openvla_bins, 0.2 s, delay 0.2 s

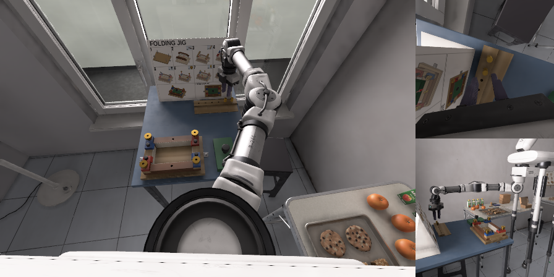R 97 -245 844, -1 57 82, 58 67 -47, 29. Base. Head 1 55. Camera 632, 0 -58 -82

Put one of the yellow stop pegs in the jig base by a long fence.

128 135 138 128 128 128 68 128 128 128 128 128
